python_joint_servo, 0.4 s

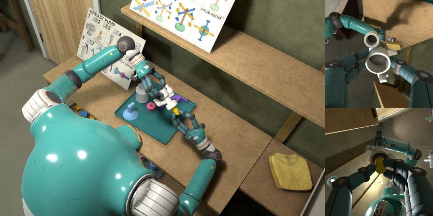R joints 23 8 -2 86 -49 78 -74, 420 -42 221, 1 84 54, -25 52 -82, 12, tips 0 -14 145, 12 16 146, -12 13 146. L joints 50 41 -13 111 -81 82 75, 424 53 279, -3 -84 -54, 95 14 -27, 35, tips 0 26 145, 12 -26 146, -12 -26 146. Torso joints 475. Base. Camera -212 -392 1176, 51 35 -79, 62 -78 6
right.servo_j([0.405, 0.148, -0.036, 1.496, -0.860, 1.369, -1.287])
right.gripper.move(0.012)
right.move_thumb(0.000, -0.014, 0.145)
right.move_index(0.012, 0.016, 0.146)
right.move_middle(-0.012, 0.013, 0.146)
left.servo_j([0.874, 0.721, -0.234, 1.930, -1.412, 1.438, 1.312])
left.gripper.move(0.035)
left.move_thumb(0.000, 0.026, 0.145)
left.move_index(0.012, -0.026, 0.146)
left.move_middle(-0.012, -0.026, 0.146)
torso.move(0.475)
base.move(0.000, 0.000, 0.000)

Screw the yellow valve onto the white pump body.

right.gripper.move(0.000)
right.move_thumb(0.000, -0.001, 0.139)
right.move_index(0.012, 0.006, 0.143)
right.move_middle(-0.012, 0.004, 0.142)
left.servo_j([0.869, 0.705, -0.251, 1.933, -1.434, 1.419, 1.307])
left.gripper.move(0.020)
left.move_thumb(0.000, 0.004, 0.136)
left.move_index(0.012, -0.008, 0.140)
left.move_middle(-0.012, -0.007, 0.140)
